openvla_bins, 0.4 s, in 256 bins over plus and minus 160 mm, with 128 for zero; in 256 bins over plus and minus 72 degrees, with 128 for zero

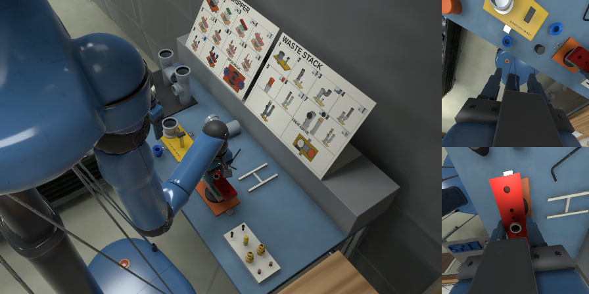R -14 102 1344, 0 64 77, 83 -43 36, 44. L -232 -55 1354, 0 64 77, 81 45 -38, 57. Base. Camera 1204, 0 -64 -77

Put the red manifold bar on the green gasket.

128 128 129 128 128 128 92 128 128 128 128 128 128 153 128 128 128
